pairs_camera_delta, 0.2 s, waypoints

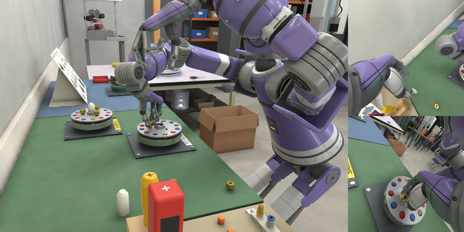R -88 22 949, -2 94 34, 62 -26 74, 12, tips 13 33 124, 25 60 125, 6 60 125, -10 42 57. L -37 -122 607, -2 94 34, 99 -2 10, 44, tips 15 -17 124, 24 -77 126, 6 -76 125, -10 -40 66. Base. Camera 436, 2 -94 -34

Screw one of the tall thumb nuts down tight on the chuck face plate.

R: position x=+0 y=+0 z=+2 rotation rx=-0.6 ry=+26.3 rz=+9.5 grip=-12 thumb thumb_x=+7 thumb_y=+24 thumb_z=-9 index index_x=-4 index_y=-11 index_z=-4 middle middle_x=-1 middle_y=-11 middle_z=-5 ring ring_x=-1 ring_y=+1 ring_z=-1 | L: position x=+0 y=+0 z=+0 grip=+1 thumb thumb_x=+0 thumb_y=+0 thumb_z=+0 middle middle_x=+0 middle_y=+0 middle_z=+0 ring ring_x=+0 ring_y=+0 ring_z=+0 | base forward=+0 left=+0 turn_left=+0.0
